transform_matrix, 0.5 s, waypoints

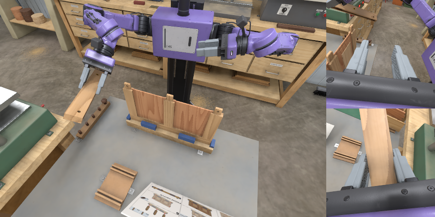R 696 -216 364, 83 -12 -55, 17 -88 45, 45. L 451 129 420, -2 -97 -24, -100 2 -1, 44. Base. Camera 1030 128 752, -61 -16 -78, -24 97 -1
right matrix: 0.533 0.170 0.829 0.696 0.466 -0.877 -0.120 -0.216 0.706 0.450 -0.547 0.364; gripper: 0.045
left matrix: -0.014 -1.000 -0.020 0.451 -0.237 0.023 -0.971 0.129 0.971 -0.009 -0.238 0.420; gripper: 0.044
base: 0.000 0.000 0.000

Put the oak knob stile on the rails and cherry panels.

right matrix: 0.094 0.238 0.967 0.658 0.839 -0.541 0.051 -0.103 0.536 0.806 -0.250 0.387; gripper: 0.034
left matrix: -0.058 -0.997 -0.044 0.502 -0.593 0.070 -0.802 0.094 0.803 -0.021 -0.595 0.457
